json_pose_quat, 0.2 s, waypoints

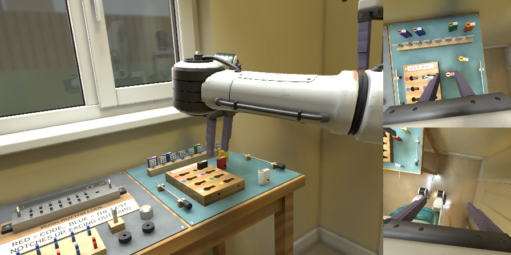R 304 -205 1145, 0 0 -100, 0 -100 0, 128. L 574 157 924, 21 1 -98, 4 -100 0, 48. Base. Camera -37 627 1174, 83 -52 -22, -55 -83 -9
{"right": {"position": [0.304, -0.205, 1.145], "rotation": [0.000, -1.000, 0.000, 0.000], "gripper": 0.128}, "left": {"position": [0.574, 0.157, 0.924], "rotation": [0.002, -0.994, -0.019, -0.106], "gripper": 0.048}, "base": [0.000, 0.000, 0.000]}

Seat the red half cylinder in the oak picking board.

{"right": {"position": [0.303, -0.205, 1.145]}, "left": {"position": [0.574, 0.145, 0.917], "rotation": [0.003, -0.994, -0.024, -0.106]}}
